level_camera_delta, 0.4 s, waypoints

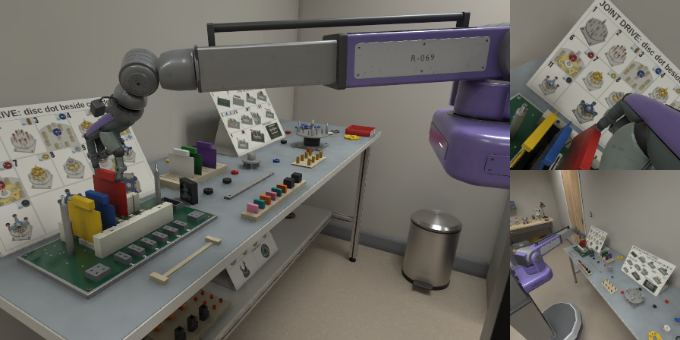R -302 243 700, 2 100 0, -86 2 51, 28, tips 16 12 122, 16 77 123, 7 32 70, -8 28 64, -17 31 56. Base. Camera 394, 1 32 95, 100 -2 0

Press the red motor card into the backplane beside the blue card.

R500509500500501500485t501516498i502482498m500500500r500500499l501500501 B500500500
